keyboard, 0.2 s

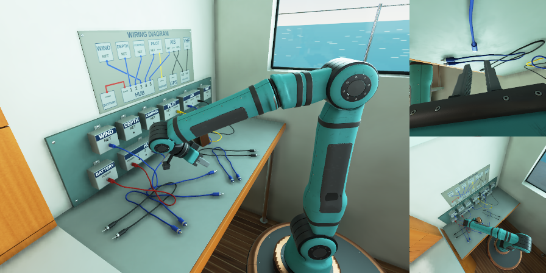R -21 460 710, 58 71 40, -57 0 82, 24. Camera 531, -2 44 90, 100 4 0

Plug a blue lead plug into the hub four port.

> d15 f27 w9 e4
